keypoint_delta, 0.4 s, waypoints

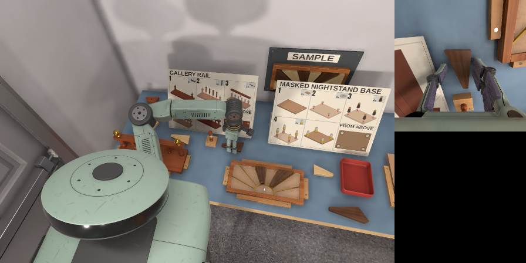R 55 1021 650, 0 100 0, -39 0 -92, 55. Base. Camera 1047, -9 81 58, 99 12 0

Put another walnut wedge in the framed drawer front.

R500500500485499463516499537 B500500500
